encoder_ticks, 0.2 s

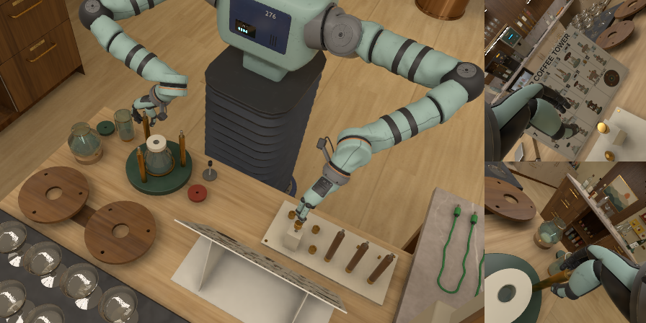R joints 72 48 -89 120 118 -142 -135, 364 -203 151, 0 0 -100, 20 -98 0, 26, tips 13 20 104, 17 59 105, 4 58 106. L joints 38 98 -52 124 74 -44 54, 421 357 230, 0 0 -100, -98 21 0, 30, tips 10 -18 104, 17 -61 106, 3 -61 105. Torso joints 308. Base. Camera 1005 438 1115, -56 -26 -79, -51 85 8
2867,2590,1037,3418,3385,432,508,26,13,20,104,17,59,105,4,58,106,2481,3169,1456,3454,2886,1553,2657,30,10,-18,104,17,-61,106,3,-61,105,308,0,0,2048

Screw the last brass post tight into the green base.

2867,2591,1037,3418,3385,432,508,19,13,24,104,17,55,105,4,52,106,2481,3169,1456,3455,2886,1553,2657,30,10,-18,104,17,-61,106,4,-61,106,308,0,0,2048
